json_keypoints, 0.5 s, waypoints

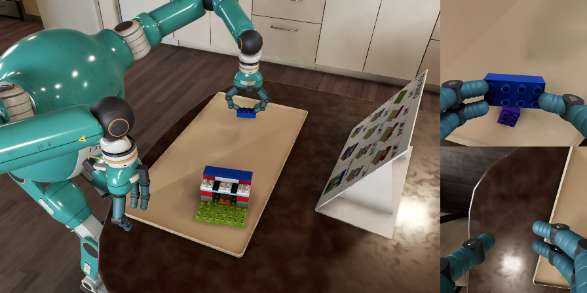R 454 -272 154, 0 -1 -100, -24 97 -1, 41, tips 0 -29 145, 12 29 147, -12 29 147. L 472 316 75, 0 0 -100, -93 -37 0, 48, tips 0 33 131, 12 -32 132, -12 -32 132. Base. Camera 832 -648 722, -34 71 -62, 90 43 0
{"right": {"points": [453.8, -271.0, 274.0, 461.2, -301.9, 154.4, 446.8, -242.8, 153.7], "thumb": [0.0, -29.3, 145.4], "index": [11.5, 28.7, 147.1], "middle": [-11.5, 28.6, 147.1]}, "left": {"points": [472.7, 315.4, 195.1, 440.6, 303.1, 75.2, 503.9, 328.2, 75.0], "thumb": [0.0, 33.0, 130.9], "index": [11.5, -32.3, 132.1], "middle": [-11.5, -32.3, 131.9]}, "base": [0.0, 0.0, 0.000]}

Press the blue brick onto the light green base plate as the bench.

{"right": {"points": [453.8, -271.0, 274.3, 461.2, -301.9, 154.6, 446.8, -242.7, 154.0], "thumb": [0.0, -29.5, 145.4], "index": [11.5, 29.0, 147.0], "middle": [-11.5, 28.4, 147.2]}, "left": {"points": [515.4, 134.4, 220.2, 490.7, 126.8, 100.1, 541.2, 143.4, 100.4], "thumb": [0.0, 25.9, 128.2], "index": [11.5, -27.3, 130.3], "middle": [-11.5, -26.3, 130.1]}, "base": [-0.1, 0.2, 0.000]}
